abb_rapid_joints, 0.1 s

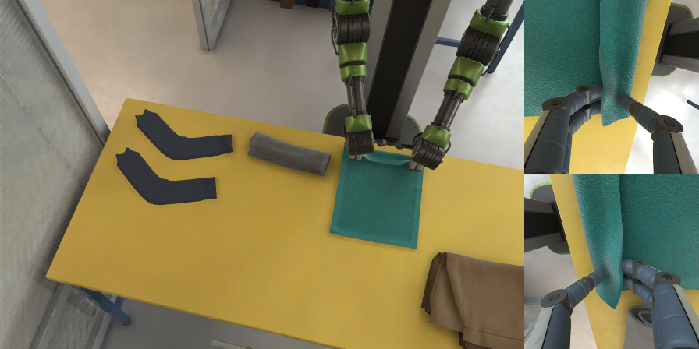R joints -18 16 50 14 -111 18, 394 -87 832, -13 0 -99, 99 0 -13, 16, tips 0 -17 145, 12 16 146, -12 16 146. L joints -15 14 53 12 -113 15, 390 111 831, -14 0 -99, -99 0 14, 16, tips 0 17 145, 12 -16 146, -12 -15 146. Torso joints 828. Base. Camera 1324 -147 2328, -45 -14 -88, -23 97 -3
T_ROB_R: MoveAbsJ [-18.2,15.5,50.3,14.1,-111.3,17.9], vmax, fine, tool0;
T_ROB_R: g_MoveTo 15.6;
T_ROB_R: Set_thumb [0.0,-16.9,145.2];
T_ROB_R: Set_index [11.5,15.9,146.5];
T_ROB_R: Set_middle [-11.5,15.7,146.2];
T_ROB_L: MoveAbsJ [-15.0,13.7,52.6,12.0,-112.7,14.8], vmax, fine, tool0;
T_ROB_L: g_MoveTo 15.8;
T_ROB_L: Set_thumb [0.0,17.3,145.0];
T_ROB_L: Set_index [11.5,-15.8,146.3];
T_ROB_L: Set_middle [-11.5,-15.4,146.2];
Set_torso [828.4];
Set_base [0.0,0.0,0.0];

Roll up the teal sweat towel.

T_ROB_R: g_MoveTo 35.9;
T_ROB_R: Set_thumb [0.0,-26.9,145.2];
T_ROB_R: Set_index [11.5,26.6,146.9];
T_ROB_R: Set_middle [-11.5,26.5,146.7];
T_ROB_L: g_MoveTo 36.0;
T_ROB_L: Set_thumb [0.0,26.3,145.0];
T_ROB_L: Set_index [11.5,-26.7,146.5];
T_ROB_L: Set_middle [-11.5,-25.4,146.2];
Set_base [0.1,-0.2,0.0];
